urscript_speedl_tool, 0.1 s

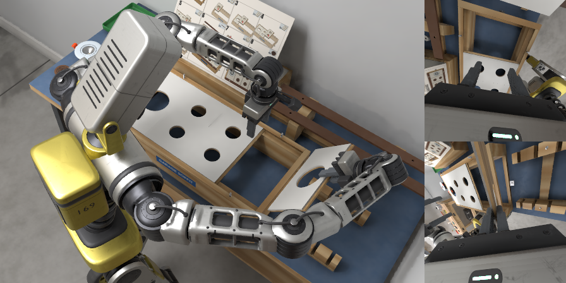R 341 1113 692, -50 77 39, 61 64 -47, 9. L 162 1076 829, 0 100 0, -61 0 -79, 58. Base. Camera 2208, 3 81 58, 100 -3 0

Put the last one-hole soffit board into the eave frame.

speedl(in_tool([0.007, -0.086, 0.091, 0.63, 0.01, 0.01]), a=5) # right
rq_move(255) # right
speedl(in_tool([0.004, -0.001, -0.024, 0.00, 0.00, 0.00]), a=5) # left
rq_move(120) # left
set_base([0.000, 0.000, 0.00])
